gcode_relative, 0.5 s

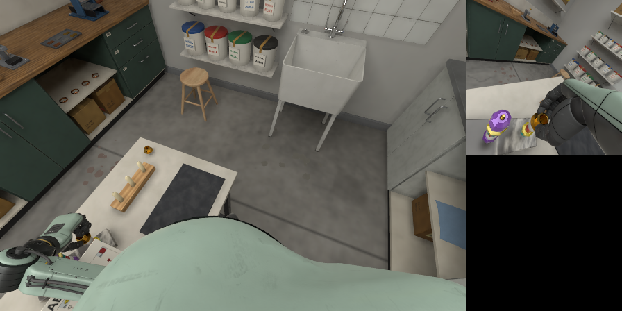R 422 413 146, 0 1 -100, 99 -15 0, 21, tips 20 35 148, 31 75 150, 8 76 150, -13 52 67. Base. Camera 97 -23 878, 53 -18 -83, -32 -95 0

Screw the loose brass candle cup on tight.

G91 G1 X0.0 Y0.0 Z0.0 A-0.1 B-0.1 C-14.2 S23.5
M100 (thumb) -1.8 -11.9 2.7
M100 (index) 1.2 6.7 1.7
M100 (middle) 0.2 4.7 1.3
